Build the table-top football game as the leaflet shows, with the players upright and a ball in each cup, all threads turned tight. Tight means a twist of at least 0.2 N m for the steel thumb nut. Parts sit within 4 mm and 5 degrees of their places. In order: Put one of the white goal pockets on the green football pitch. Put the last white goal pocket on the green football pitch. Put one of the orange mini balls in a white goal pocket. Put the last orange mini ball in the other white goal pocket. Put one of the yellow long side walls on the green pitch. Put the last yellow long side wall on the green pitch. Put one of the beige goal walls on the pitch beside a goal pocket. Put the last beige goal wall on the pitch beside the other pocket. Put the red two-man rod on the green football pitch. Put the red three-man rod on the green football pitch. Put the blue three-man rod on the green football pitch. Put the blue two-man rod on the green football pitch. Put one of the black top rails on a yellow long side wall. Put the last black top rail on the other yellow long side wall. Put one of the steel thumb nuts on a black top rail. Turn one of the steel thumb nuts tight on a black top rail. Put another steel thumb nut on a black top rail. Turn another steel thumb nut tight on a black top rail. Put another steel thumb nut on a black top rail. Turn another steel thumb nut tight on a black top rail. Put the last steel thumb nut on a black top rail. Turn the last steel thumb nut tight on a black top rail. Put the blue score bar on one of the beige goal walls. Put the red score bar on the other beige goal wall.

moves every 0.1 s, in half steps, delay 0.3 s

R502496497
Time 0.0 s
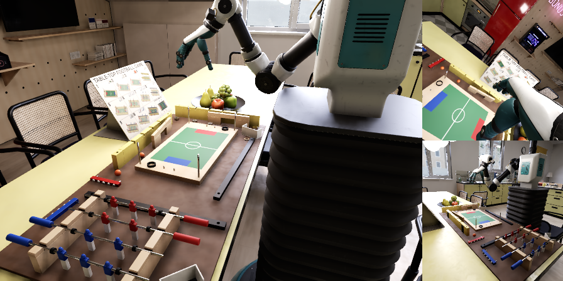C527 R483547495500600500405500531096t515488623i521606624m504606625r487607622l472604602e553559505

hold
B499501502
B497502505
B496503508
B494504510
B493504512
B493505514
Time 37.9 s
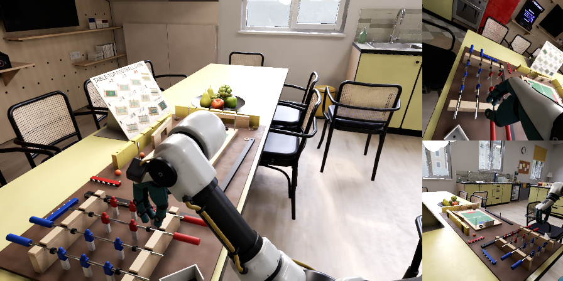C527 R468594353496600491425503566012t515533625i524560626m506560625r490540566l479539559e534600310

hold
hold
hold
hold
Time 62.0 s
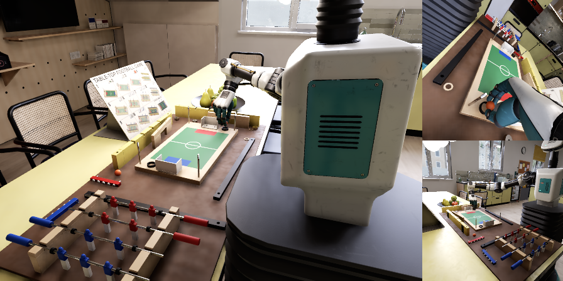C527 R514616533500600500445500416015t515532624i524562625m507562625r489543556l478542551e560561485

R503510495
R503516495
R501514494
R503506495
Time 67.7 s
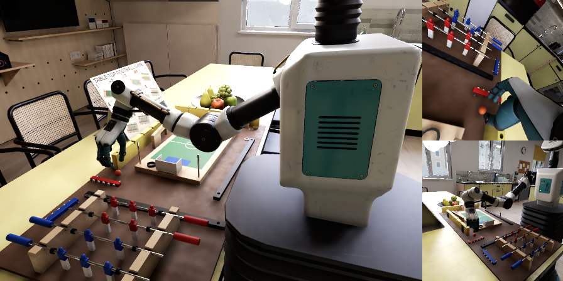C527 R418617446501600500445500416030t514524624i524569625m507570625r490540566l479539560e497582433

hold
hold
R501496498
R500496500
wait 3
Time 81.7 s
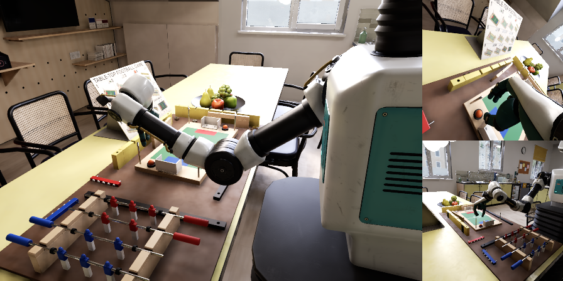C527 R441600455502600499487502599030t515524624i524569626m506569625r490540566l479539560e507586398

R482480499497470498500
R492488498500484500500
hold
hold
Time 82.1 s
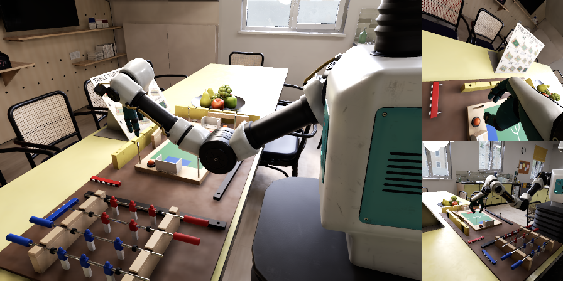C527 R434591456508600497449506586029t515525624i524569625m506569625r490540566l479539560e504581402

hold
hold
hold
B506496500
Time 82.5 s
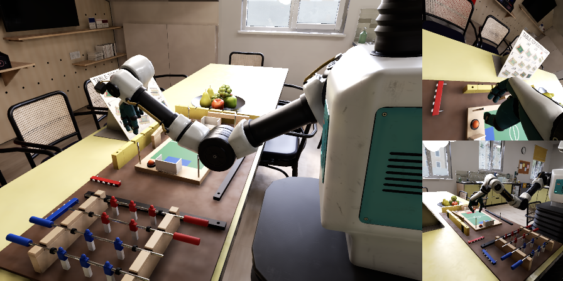C527 R433590456508600498443507582029t515525624i524569625m506569625r490540566l479539560e503580403

B516490500
B523485500
R494504506498500499500 B523485500
B515490500
B505494500
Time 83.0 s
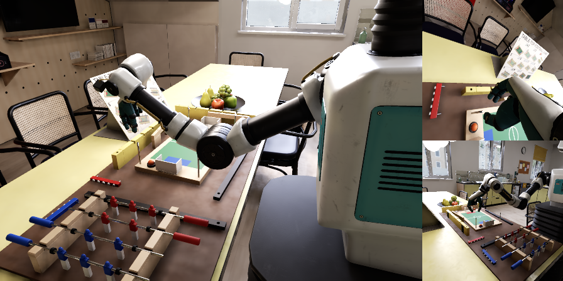C527 R432589457508600498443506582029t515525624i524569625m506569625r490540566l479539560e501580405

B499489500
B498477500
B498465500
B499456500
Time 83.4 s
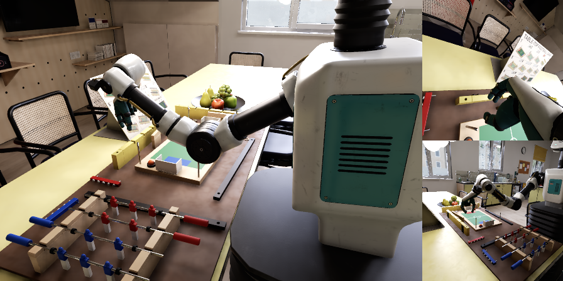C527 R425591466509600497443508582029t515525624i524569625m506569625r490540566l479539560e497580412

B499450500
B500447500
B499447501
B499452501
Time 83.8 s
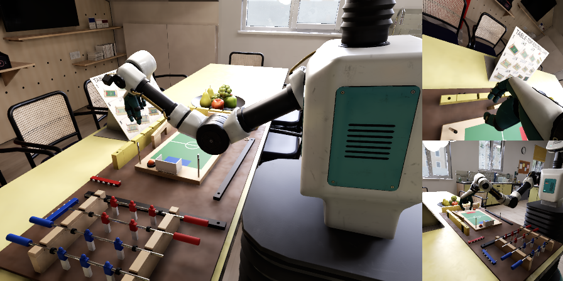C527 R431590476508600498443507582029t515525624i524569625m506569625r490540566l479539560e501580424

B499458500
B499467500
B499478500
B500490500
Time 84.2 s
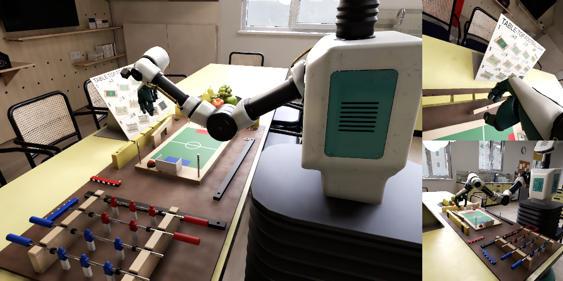C527 R439590499508600497443507582029t515525624i524569625m506569625r490540566l479539560e508580444

hold
hold
hold
hold
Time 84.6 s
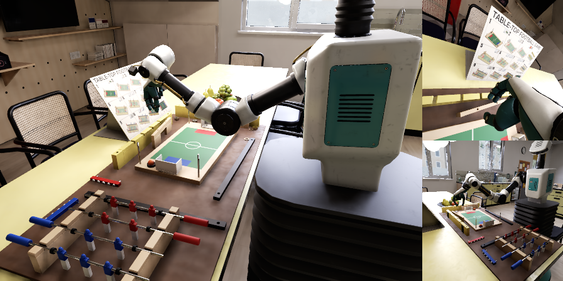C527 R441590507508600497443507582029t515525624i524569625m506569625r490540566l479539560e511580453

hold
hold
hold
hold
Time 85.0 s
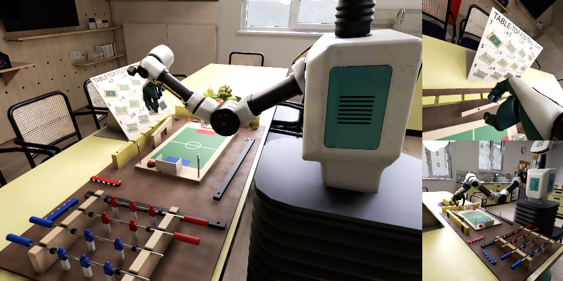C527 R441590506508600497443507582029t515525624i524569625m506569625r490540566l479539560e511580454

hold
hold
R496508500498488499500
R486522501497474498500
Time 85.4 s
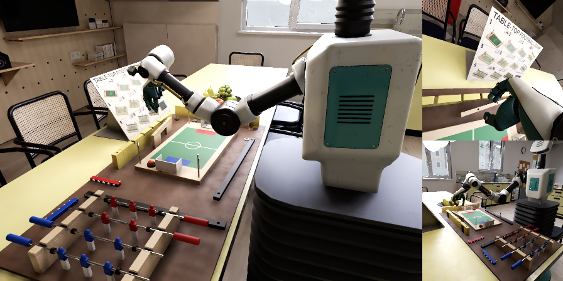C527 R441590506508600497443507582029t515525624i524569625m506569625r490540566l479539560e511580454

R477540504493458496500
R470550504491448495500
R467554507490442497500
R466552504490442497500
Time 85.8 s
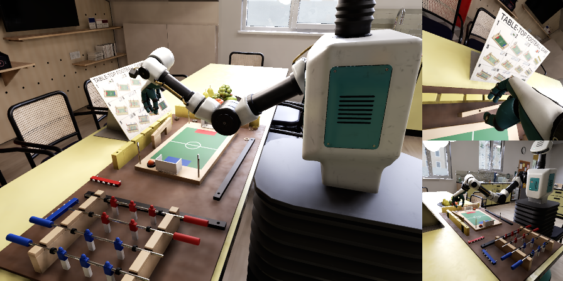C527 R439594507510599497434509574029t515525624i524569625m506569625r490540566l479539560e512580455

R473544503492452498500
R481530501494466499500
R491514500497482501500
hold
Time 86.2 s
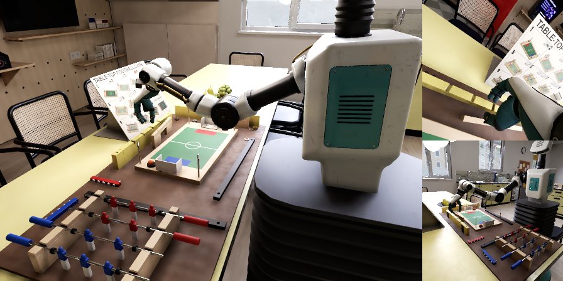C527 R433604508515599495413515546029t515525624i524569625m506569625r490540566l479539560e512577461

R502496497500498500500
hold
hold
hold
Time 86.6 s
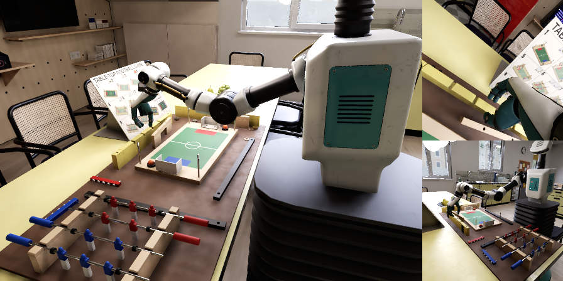C527 R430608509516599494407517532029t515525624i524569625m506569625r490540566l479539560e511573463

R501514498
R501530498
R502540497
R502534497
R502522497
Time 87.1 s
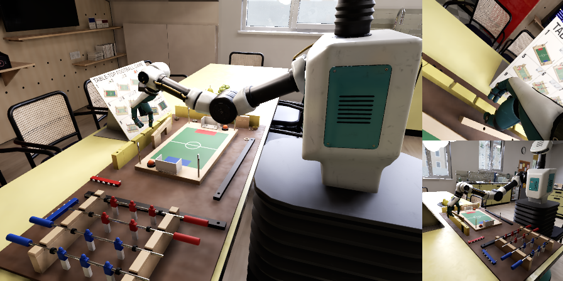C527 R430609509516598494407517531029t515525624i524569625m506569625r490540566l479539560e511573463

hold
hold
Rt500504500i500495500m500495500
hold
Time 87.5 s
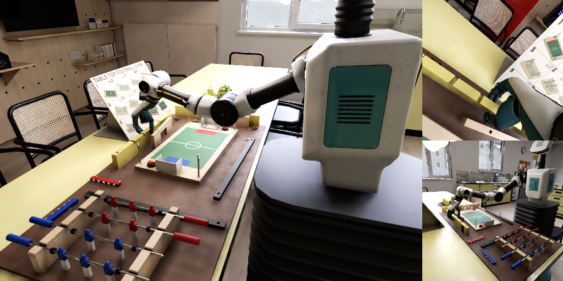C527 R431617509517598494407518531029t515525624i524569625m506569625r490540566l479539560e512575463

Rt500504500i500494500m500495500
Rt500504500i500494500m500495500
Rt500504500i500496500m500495500
Rt500499500i500500499m500498500
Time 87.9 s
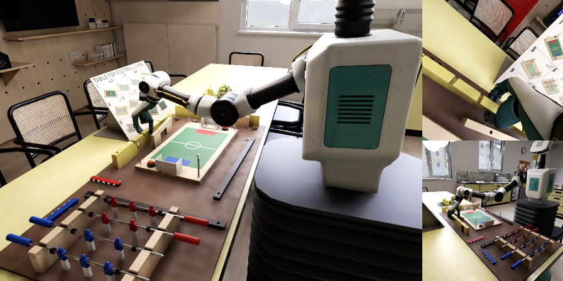C527 R430617509517598494407518531021t515528624i524564626m506565625r490540566l479539560e512575463

Rt500506498i499496498m500498498r500500499l500500499
Rt501513496i499493498m500495497r500500497l501500498
R502494497t501518495i498491498m500493497l501500497
R501482498r500500497
R501468498i499491497m499493497r500500497l501500497
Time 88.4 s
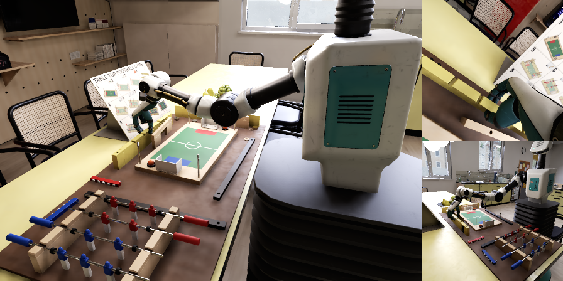C527 R430617509517598494407518531018t515529624i524562625m506562625r490540566l479539560e512575463

R501456498i499490497m499492497r500500497
R502456497r500500497l501501498
R502468497r500500497l500500498
R501482498
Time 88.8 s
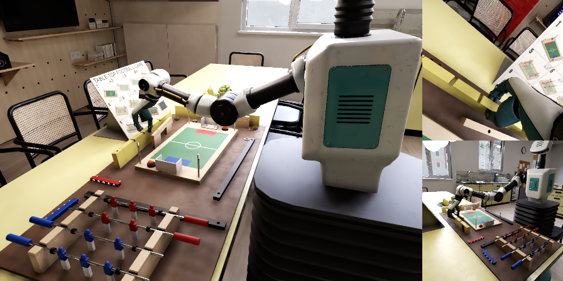C527 R430615509517598494407518531015t515532624i523562626m507562625r490540562l479539556e512575463

Rt502515495r500501498l500501498
hold
hold
R504468497r499501499l500501499
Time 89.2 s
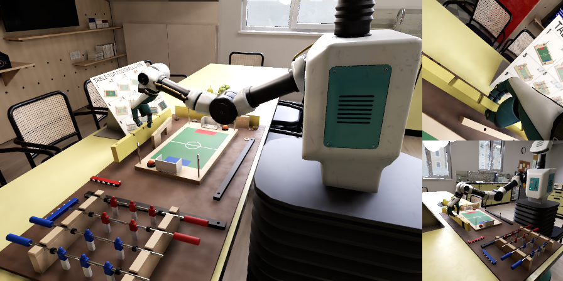C527 R430610509517598494407518531015t515531624i524561626m506562625r491540558l479539553e511573463

R508440498
R521412503502502501500
R541402509502502501500r500501499l500501499
R566406516503502504500
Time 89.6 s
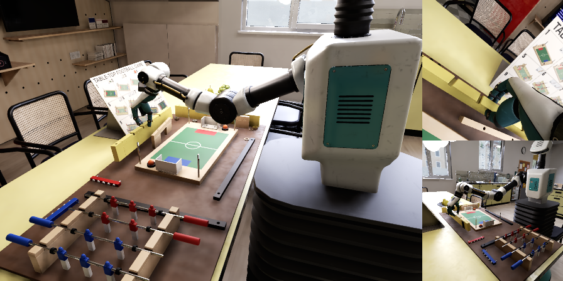C527 R431607509517598494407518531015t515531624i524561626m506562625r490541557l479541552e511573463

R589424522503502504500
R605446526503502504500
R610460529502502505500
R613468528502500505500
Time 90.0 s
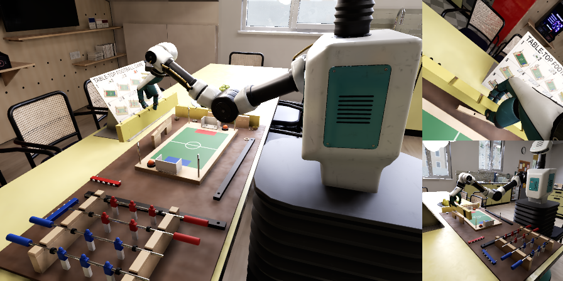C527 R440589511514599496407515533015t515531624i524561626m506562625r490542556l478542551e513573467

R611470527502500505500
R591474521501502503500
R566480514501502503500
R536488506
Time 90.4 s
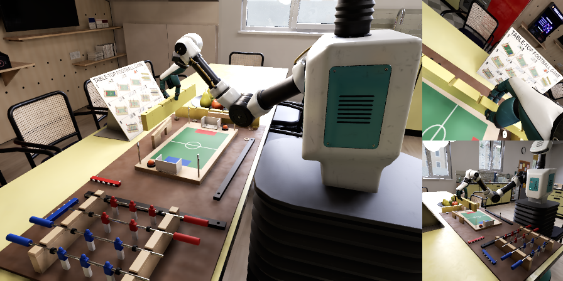C527 R462582517510599498406510534015t515531624i524561626m506562625r490542556l478542551e528582478

hold
hold
hold
hold
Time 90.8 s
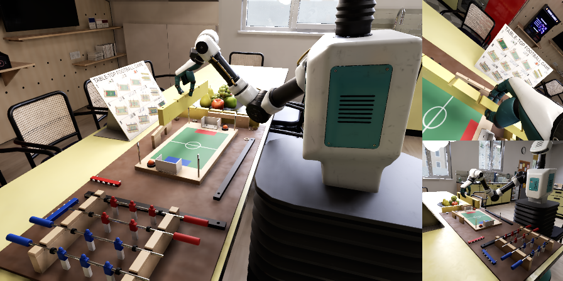C527 R473579520508600498407508535015t515531624i524561626m506561625r490542556l478542551e545583489

R504488497
R504474497e500478500
R502454497e498460495
R502438497e497444494
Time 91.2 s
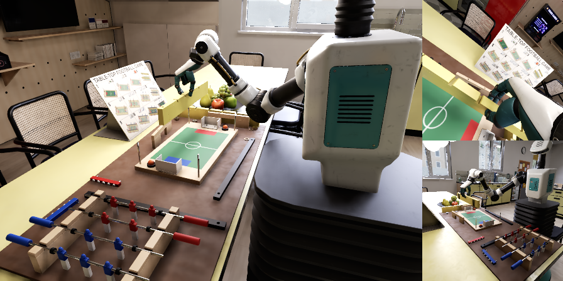C527 R473579520508600498407508535015t515531624i524561626m506561625r490542556l478542551e545583490

R502438497e495444493
R501444498e495446493
R499452497e498450492
R499464497e504456493
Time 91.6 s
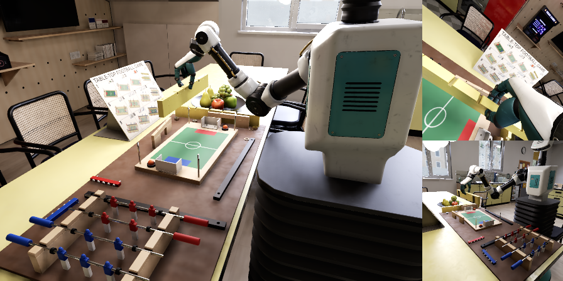C527 R473572520508600498407508535015t515531624i524561626m506561625r490542556l478542551e544576489

R501478498e507468492
hold
hold
hold
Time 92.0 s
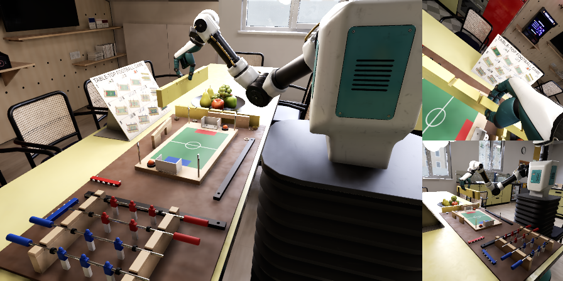C527 R473562521508600498407508535015t515531624i524561626m506561625r490542556l478542551e544566487

hold
hold
B500501500
R502492497 B500508500
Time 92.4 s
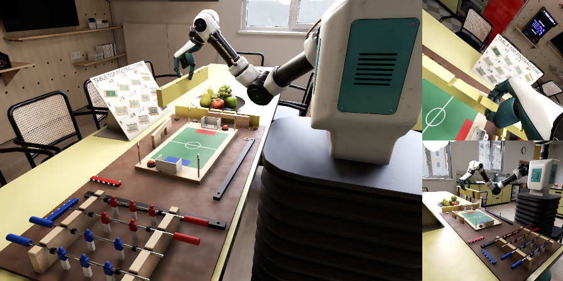C527 R473563521508600498407509535015t515531624i524561626m506561625r490542556l478542551e545564486

B499520500
B498535500
B498548501
B498557501
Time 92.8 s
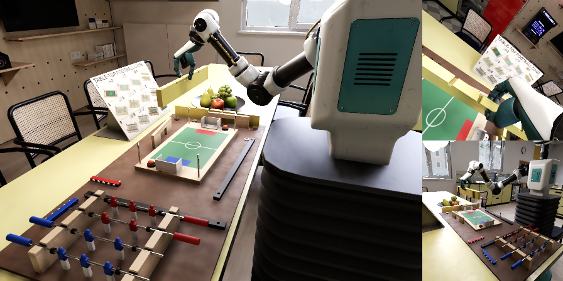C527 R473563520508600498407508535015t515531624i524561626m506561625r490542556l478542551e544564485

B497561500
B497561500
B497555501
R504496505500500500500 B498546501
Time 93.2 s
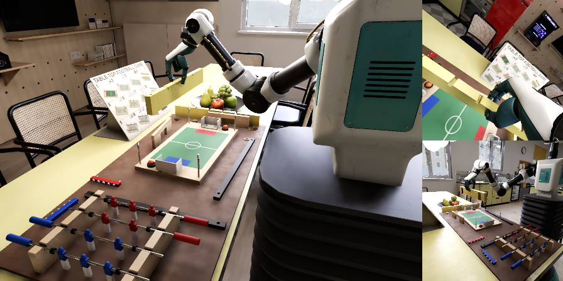C527 R467562502508600498407508535015t515531624i524561626m506561625r490542556l478542551e538565467

B498534500
B499520500
B499505496
B496493482
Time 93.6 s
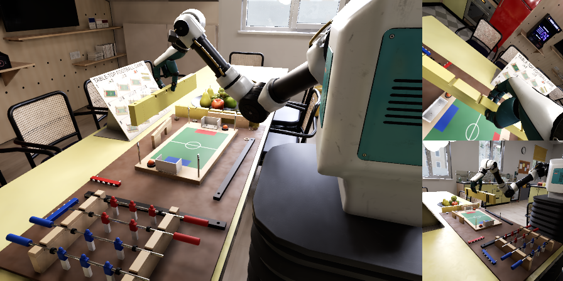C527 R461562477508600498406508534015t515531624i524561626m506561625r490542556l478542551e533564446

B491484464
B487480451
B487479448
B489483457
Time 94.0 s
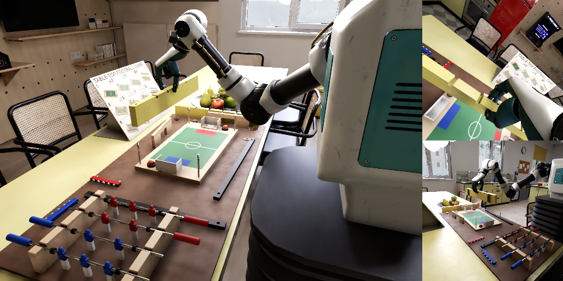C527 R463562477509600498407509536015t515531624i524561626m506562625r490542556l478542551e535564442

B494490475
hold
hold
hold
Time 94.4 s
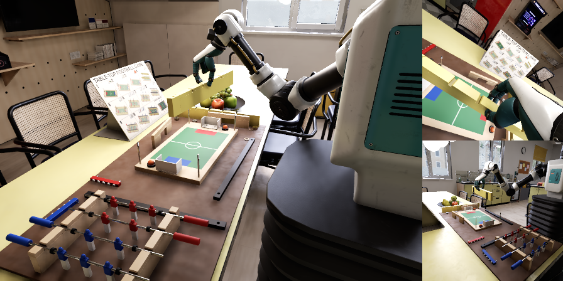C527 R492562496508600497413508549015t515531624i524561626m506561625r490542556l478542551e557564450

hold
hold
hold
hold
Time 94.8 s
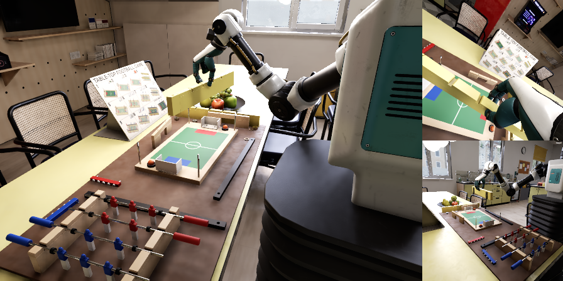C527 R492562496508600497414509550015t515531624i524561626m506561625r490542556l478542551e557564450

hold
hold
hold
R514510483502496501500
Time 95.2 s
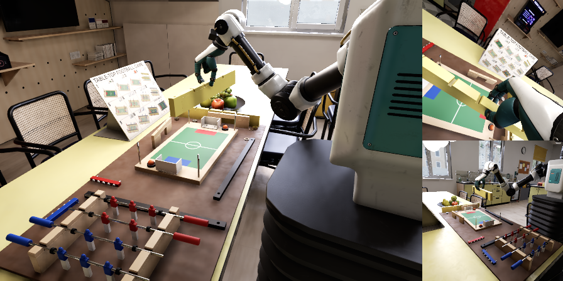C527 R494562497508600497414508550015t515531624i524561626m506561625r490542556l478542551e558564451

R529530468501492503500
R547554453501488503500
R554566443501484503500
R548574447501486503500
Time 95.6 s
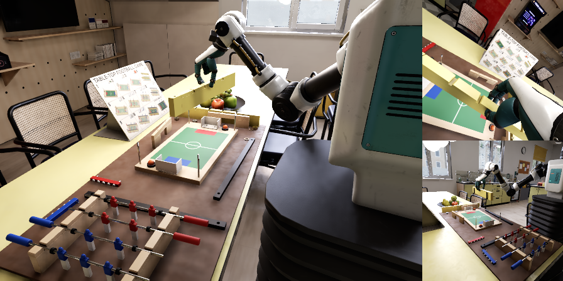C527 R494563496508600497413508549015t515531624i524561626m506561625r490542556l478542551e560565451

R531570460501490503500
R515552476
R503530490
R499512497
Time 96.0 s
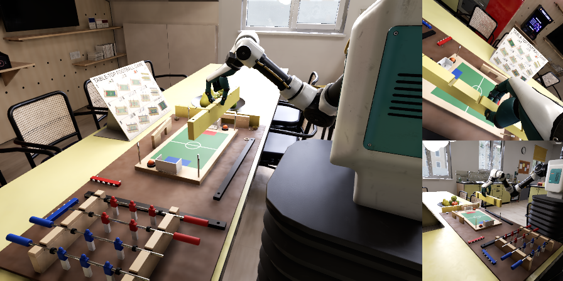C527 R504579485506600499409506540015t515531624i524561626m506561625r490542556l478542551e585570451

R500508500
R501504498
R501504498
R500504496
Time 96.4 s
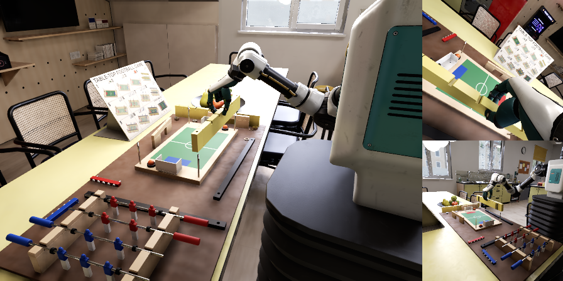C527 R505585483505600499408505539015t515531624i524561626m506561625r490542556l478542551e591572448

R499502497
R499500497
hold
hold
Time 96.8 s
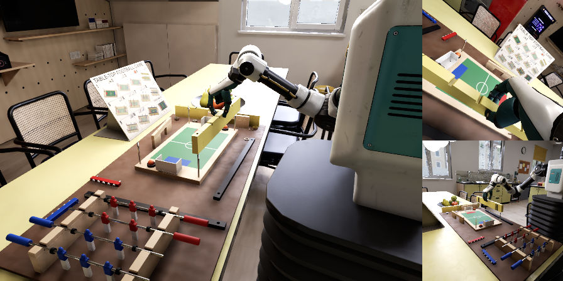C527 R506588483505600499408505539015t515531624i524561626m506561625r490542556l478542551e592573447

hold
R500494496500498500500
hold
R499494497502498501500
R501496498503500504500
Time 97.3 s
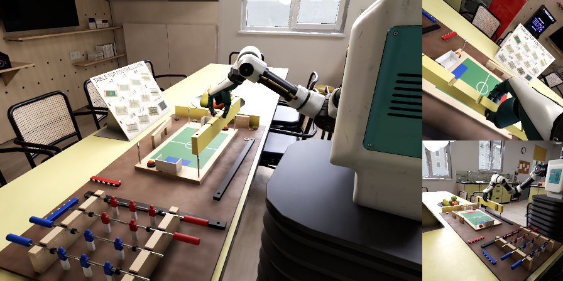C527 R506588484506600499408506539015t515531624i524561626m506561625r490542556l478542551e592573447

R502496497503500504500
R502496497501498503500
R499494497501498503500
hold
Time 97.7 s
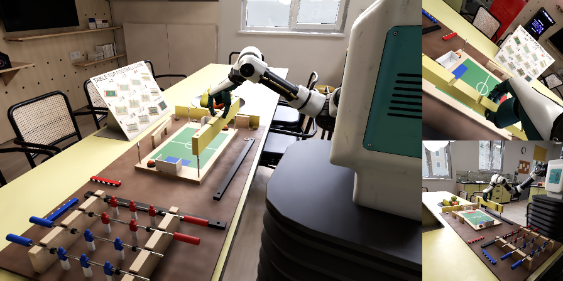C527 R506589484504600500408504538015t515531624i524561626m506561625r490542556l478542551e593573447

R499496497502500501500
hold
R500494496
hold
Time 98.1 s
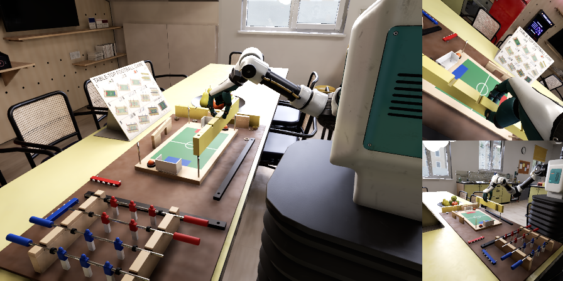C527 R506589484503600500407503537015t515531624i524561626m506561625r490542556l478542551e595572447

hold
hold
hold
hold
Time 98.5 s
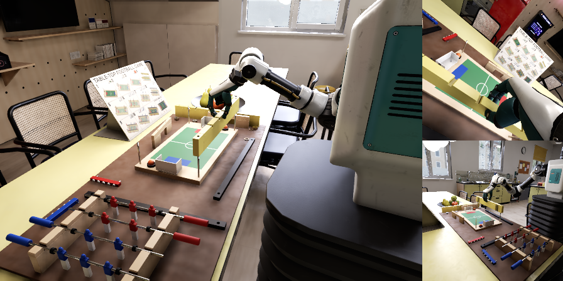C527 R506589483503600501407502537015t515531624i524561626m506561625r490542556l478542551e595572447

hold
hold
hold
hold
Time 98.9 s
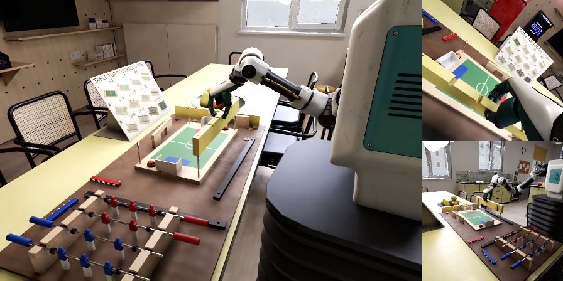C527 R506589483503600501407502537015t515531624i524561626m506561625r490542556l478542551e595572447

hold
hold
hold
hold
